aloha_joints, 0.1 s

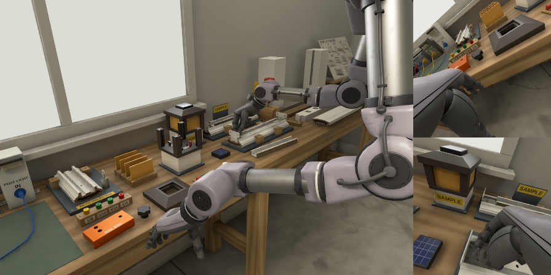R joints 2 4 88 9 -53 30, 507 -265 810, 7 38 -92, 92 -39 -9, 1, tips 15 38 124, 21 55 125, 5 53 126, -12 41 61, -27 38 55. L joints -19 14 95 12 -38 2, 356 355 745, 0 0 -100, -100 0 0, 96, tips 15 12 123, 26 -105 124, 5 -106 125, -16 -106 122, -40 -102 103. Torso joints 548. Base. Camera -19 795 1264, 50 -78 -37, -85 -53 -4
[-0.336, 0.245, 1.654, 0.218, -0.670, 0.033, 1.00, 0.015, 0.012, 0.123, 0.026, -0.105, 0.124, 0.005, -0.106, 0.125, -0.016, -0.106, 0.122, -0.040, -0.102, 0.103, 0.036, 0.065, 1.539, 0.152, -0.924, 0.515, 0.01, 0.015, 0.038, 0.124, 0.021, 0.055, 0.125, 0.005, 0.053, 0.126, -0.012, 0.041, 0.061, -0.027, 0.038, 0.055, 0.548, 0.000, 0.000, 0.000]

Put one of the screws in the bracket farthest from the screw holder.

[-0.336, 0.245, 1.654, 0.218, -0.670, 0.033, 1.00, 0.015, 0.012, 0.123, 0.026, -0.105, 0.124, 0.005, -0.106, 0.125, -0.016, -0.106, 0.122, -0.040, -0.102, 0.103, 0.036, 0.067, 1.537, 0.153, -0.921, 0.515, 0.00, 0.015, 0.042, 0.123, 0.021, 0.052, 0.125, 0.005, 0.051, 0.125, -0.011, 0.041, 0.061, -0.027, 0.038, 0.055, 0.548, 0.000, 0.000, 0.000]
